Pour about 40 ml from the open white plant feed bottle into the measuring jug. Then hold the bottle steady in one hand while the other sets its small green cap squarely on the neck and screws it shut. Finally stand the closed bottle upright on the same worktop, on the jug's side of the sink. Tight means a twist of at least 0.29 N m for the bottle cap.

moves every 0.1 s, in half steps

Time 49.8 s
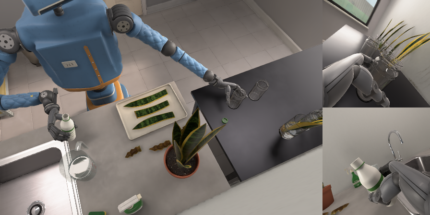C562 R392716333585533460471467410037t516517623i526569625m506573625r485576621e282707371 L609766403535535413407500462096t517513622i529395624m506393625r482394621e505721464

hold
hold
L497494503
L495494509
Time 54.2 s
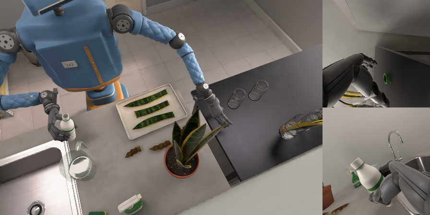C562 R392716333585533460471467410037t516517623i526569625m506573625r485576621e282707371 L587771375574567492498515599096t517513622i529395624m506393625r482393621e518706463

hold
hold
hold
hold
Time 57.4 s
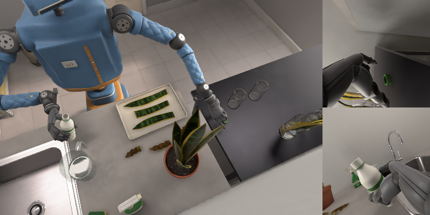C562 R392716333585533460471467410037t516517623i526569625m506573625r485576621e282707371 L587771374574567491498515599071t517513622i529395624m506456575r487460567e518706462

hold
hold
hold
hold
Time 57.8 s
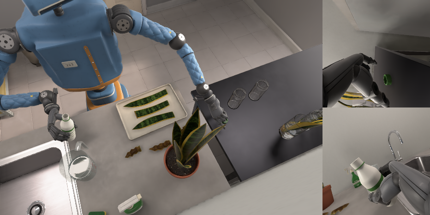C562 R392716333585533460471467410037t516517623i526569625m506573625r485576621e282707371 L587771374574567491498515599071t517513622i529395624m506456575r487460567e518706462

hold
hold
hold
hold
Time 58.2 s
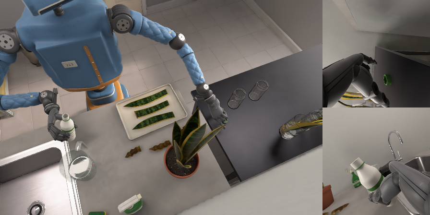C562 R392716333585533460471467410037t516517623i526569625m506573625r485576621e282707371 L587771374574567491498515599071t517513622i529395624m506456575r487460567e518706462

hold
hold
hold
hold
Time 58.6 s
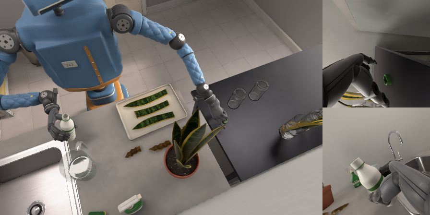C562 R392716333585533460471467410037t516517623i526569625m506573625r485576621e282707371 L587771374574567491498515599071t517513622i529395624m506456575r487460567e518706462

hold
hold
hold
hold
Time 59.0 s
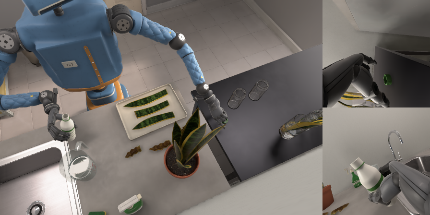C562 R392716333585533460471467410037t516517623i526569625m506573625r485576621e282707371 L587771374574567491498515599071t517513622i529395624m506456575r487460567e518706462

hold
hold
hold
hold
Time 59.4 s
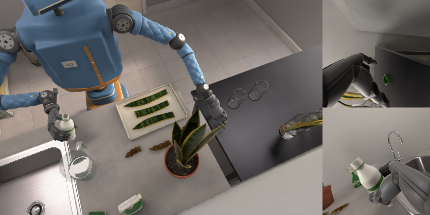C562 R392716333585533460471467410037t516517623i526569625m506573625r485576621e282707371 L587771374574567491498515599071t517513622i529395624m506456575r487460567e518706462

hold
hold
hold
hold
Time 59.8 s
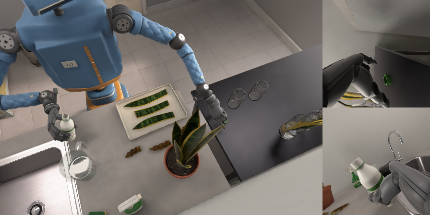C562 R392716333585533460471467410037t516517623i526569625m506573625r485576621e282707371 L587771374574567491498515599071t517513622i529395624m506456575r487460567e518706462

hold
hold
hold
hold
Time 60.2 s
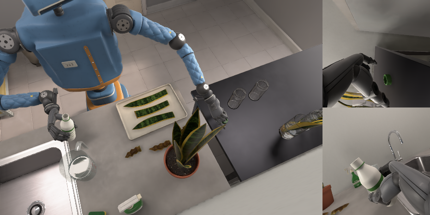C562 R392716333585533460471467410037t516517623i526569625m506573625r485576621e282707371 L587771374574567491498515599071t517513622i529395624m506456575r487460567e518706462

hold
hold
hold
hold
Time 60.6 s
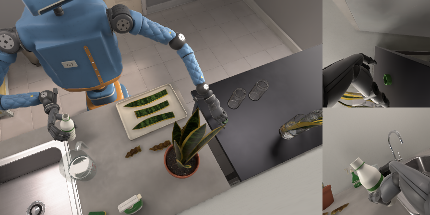C562 R392716333585533460471467410037t516517623i526569625m506573625r485576621e282707371 L587771374574567491498515599071t517513622i529395624m506456575r487460567e518706462

hold
hold
hold
hold
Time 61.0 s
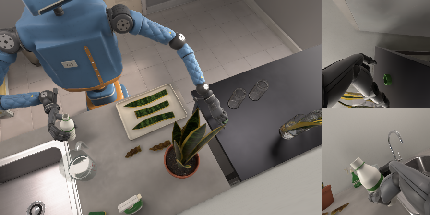C562 R392716333585533460471467410037t516517623i526569625m506573625r485576621e282707371 L587771374574567491498515599071t517513622i529395624m506456575r487460567e518706462

hold
Lt500495501i499504501
L499500502t500486502i499511501
L502502501t500482502i499515501
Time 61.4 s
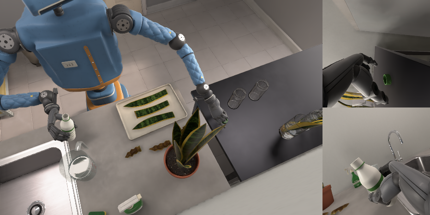C562 R392716333585533460471467410037t516517623i526569625m506573625r485576621e282707371 L588772374574567491498515599057t517504623i528403625m506456575r487460567e517706462

L503504499t500485501i499512500
L504504499t500488500i499512500
L504506499i499505500
L504508499i500505500
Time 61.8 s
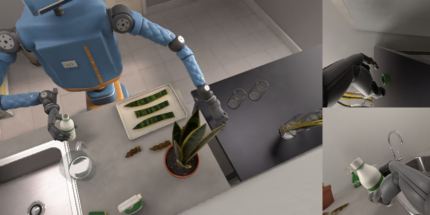C562 R392716333585533460471467410037t516517623i526569625m506573625r485576621e282707371 L589774374574567491498515599037t517489624i527416625m506456575r487460567e517708460

L504508499t500497500i500501500
L506506500t500494500i499505500m500500498r500500498
L506508500t500502500i500501500m500500501r500500499
L504508501t500498500i499505500m500500499
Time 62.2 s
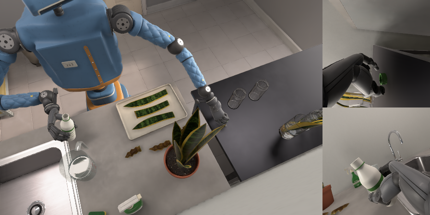C562 R392716333585533460471467410037t516517623i526569625m506573625r485576621e282707371 L591776373574567491498515599033t517487624i527419625m506456575r487460566e516710457

L502508501t500502500i500501500m500500501r500500501
L504508501
L500508500i500499500
L500506500i500499500
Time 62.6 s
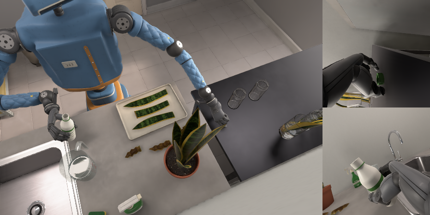C562 R392716333585533460471467410037t516517623i526569625m506573625r485576621e282707371 L591778373574567491498515599033t516488623i527420625m506456575r487460567e514712454

L499504502
hold
hold
Lt502497500i500503500
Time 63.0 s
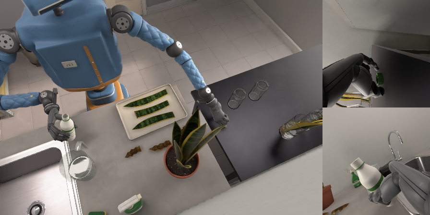C562 R392716333585533460471467410037t516517623i526569625m506573625r485576621e282707371 L591779373574567492498515599033t515488623i527420625m506456575r487460567e514712453

Lt502495500i500505500
Li500505500
Lt502495500i499505500
Lt502496500i499505500
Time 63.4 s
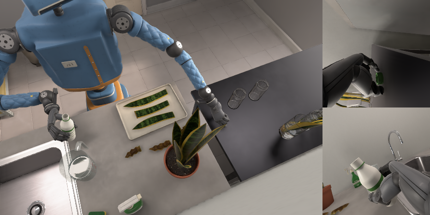C562 R392716333585533460471467410037t516517623i526569625m506573625r485576621e282707371 L592779373574567492498514599026t515484623i526426625m506456575r487460567e514712453

Lt502496500i499505500
Lt502496500i500506500
Lt502496501i500506500
L497500503500500500500t501496500i499506499
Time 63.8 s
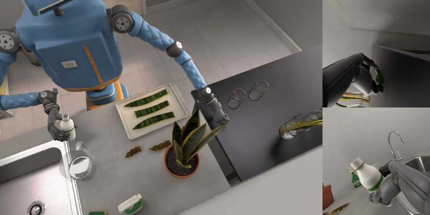C562 R392716333585533460471467410037t516517623i526569625m506573625r485576621e282707371 L592779373574567491498515599020t516480624i525432625m506456575r487460567e514712453

Lt501495500i499507499
Lt501494500
Lt501499500i500501500
Lt501496499i500504499m500500499r500500499
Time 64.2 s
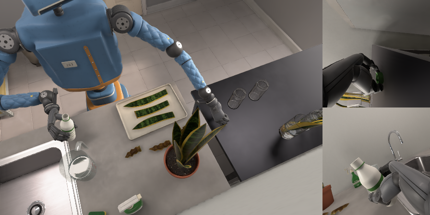C562 R392716333585533460471467410037t516517623i526569625m506573625r485576621e282707371 L592779373574567491498515599016t516478624i525434625m506456575r487460567e514712453

Lt501492498i499508497m500500497r500500497
Lt501490498i499510497
Lm500500497r500500497
Lt502490498i499510497m500500497r500500497
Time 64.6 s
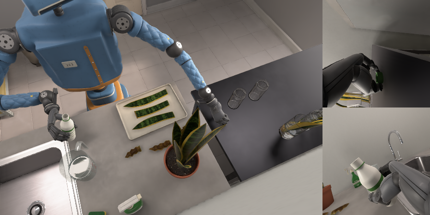C562 R392716333585533460471467410037t516517623i526569625m506573625r485576621e282707371 L592779373574567491498515599014t515476623i525435625m506456571r487460563e514712453

Lm500500497r500500497
Lm500500497r500500497
hold
L497496503m500500497r500499497
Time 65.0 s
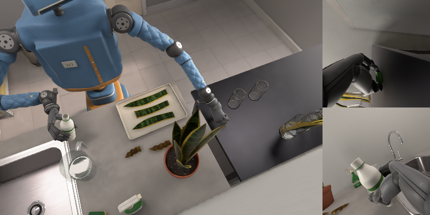C562 R392716333585533460471467410037t516517623i526569625m506573625r485576621e282707371 L592779373574567491498515599014t516476623i525435625m506456568r487460560e514712453

L494490505
L491484510498496506500t502493499i499509498m500500497r500499498
L485480514498492512500t502496500i500506499m500499498r500499499
L475480521498488518500t502497500i500505499m500499500r500499500
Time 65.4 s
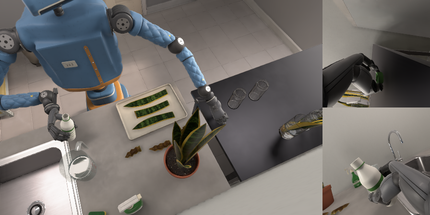C562 R392716333585533460471467410037t516517623i526569625m506573625r485576621e282707371 L589776375570571494493515599016t516477623i525435625m506455565r487458557e516709457

L466482529499484523500m500500501r500500501
L460486536498480527500t501495499m500500502r500500502
L457488539497478530500t500493499i499506499
L455490538496478532500t500492499i499507498m500500499r500499500
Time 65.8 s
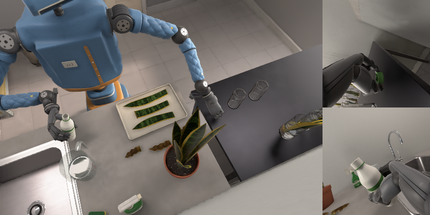C562 R392716333585533460471467410037t516517623i526569625m506573625r485576621e282707371 L580775383554584502475514596016t516477623i525435625m506455566r487458559e521699466

L457488537496478532500t501492499i500508498r500500499
L462490536497480530500t501493499m500500498r500500498
L468490536495480530500t502492499
L474492536491478529500t502493499
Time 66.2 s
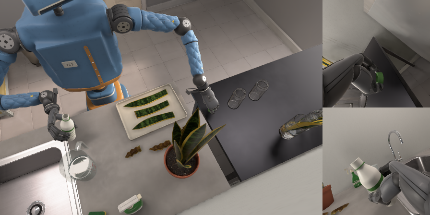C562 R392716333585533460471467410037t516517623i526569625m506573625r485576621e282707371 L572774391532594505457510590015t516477624i525435625m506455564r487458557e524689471

L481494536489478528500t502496499i500504499
L487496536489478530500t501496499m500500501r500500502
L492496533487480529500m500500502
L492496533485480527500r500501502
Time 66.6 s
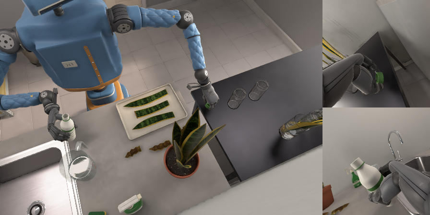C562 R392716333585533460471467410037t516517623i526569625m506573625r485576621e282707371 L569774397511599499442507581016t516478623i525435625m506455566r487458559e526681474

L491496535485478527500
L491496535487478527500
L494496534485480527500
L497498529485482522500
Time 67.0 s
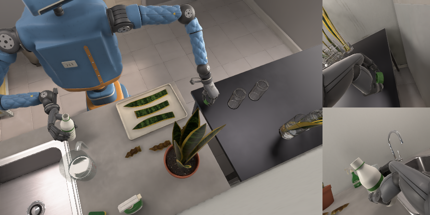C562 R392716333585533460471467410037t516517623i526569625m506573625r485576621e282707371 L567774404491599488429502570016t516478623i525435625m506455566r487459559e527673474

L499500525486482519500m500501501r500500501
L500500521486482519500
L501500523481482519500
L505504525479480521500e492524525
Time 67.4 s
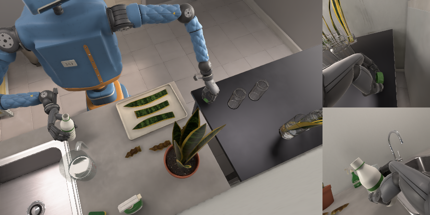C562 R392716333585533460471467410037t516517623i526569625m506573625r485576621e282707371 L567775408480594474420499559015t516478623i525435625m506456567r487459560e526673476

L507506525479478521500e489532528
L511504524476476522500
L510500522475478521500
L505504518478480518500
